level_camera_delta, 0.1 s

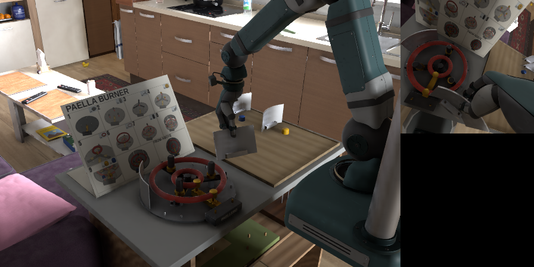R 99 550 1053, 26 80 -54, -35 60 72, 0, tips 15 39 123, 22 53 124, 4 53 124. Base. Camera 751, 0 46 89, 100 -1 0

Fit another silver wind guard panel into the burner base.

R477501475500465500500t501511496i499492497m500496498 B500500500
